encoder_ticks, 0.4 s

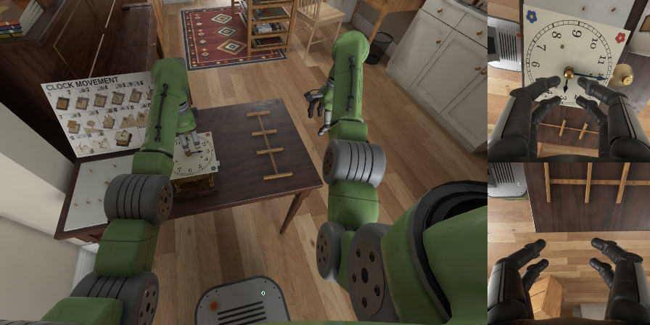R joints 22 22 71 19 58 -146 36, 571 -395 213, 0 0 -100, 100 0 0, 70, tips 19 -43 147, 18 43 147, -18 43 147, -18 -43 147. L joints -14 24 63 21 53 -139 -102, 606 63 183, 0 0 -100, 99 17 0, 25, tips 18 20 147, 18 -20 147, -18 -20 147, -18 20 147. Torso joints 691. Base. Camera 105 -17 746, 55 -12 -82, -21 -98 0
2298,2296,2861,2260,2711,391,2459,70,19,-43,147,18,43,147,-18,43,147,-18,-43,147,1885,2324,2767,2290,2657,462,885,25,18,20,147,18,-20,147,-18,-20,147,-18,20,147,691,0,0,2048

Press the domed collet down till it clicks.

2297,2295,2863,2260,2712,390,2460,69,19,-43,147,18,43,147,-18,43,147,-18,-43,147,1950,2257,2901,2264,2722,376,885,30,18,23,147,18,-23,147,-18,-23,147,-18,23,147,691,0,0,2048
